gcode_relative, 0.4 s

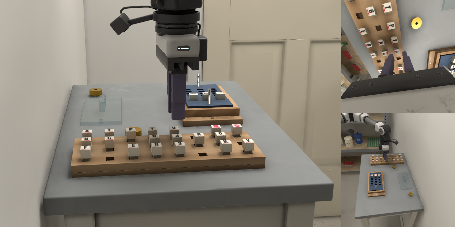R 675 -146 928, 0 -1 -100, -31 -95 1, 24. Base. Camera 1052 552 1168, -44 -84 -30, -88 47 0

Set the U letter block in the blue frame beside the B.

G91 G1 X1.8 Y1.9 Z-5.9 A0.0 B0.0 C-1.9 S24.0
